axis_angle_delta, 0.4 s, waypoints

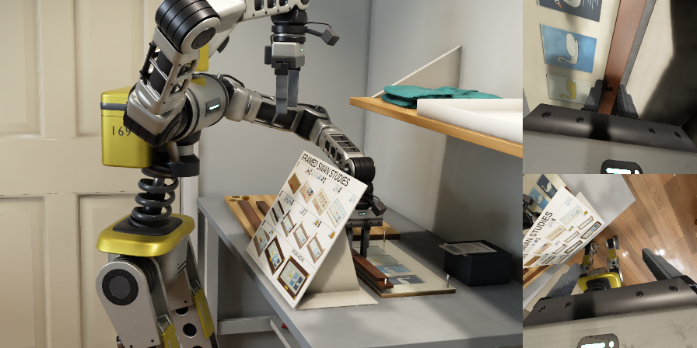R 303 -157 435, 0 0 -100, 0 -100 0, 110. L 429 171 42, 0 0 -100, -90 -43 0, 27. Base. Camera 556 -1630 600, -20 96 -20, 98 20 3

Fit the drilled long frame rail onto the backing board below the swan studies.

right position: 0.0 0.0 0.0
left position: -0.1 0.0 -0.7; rotation: -0.76 0.48 0.45 0.1; gripper: 1.8
base: 0.0 0.0 0.0
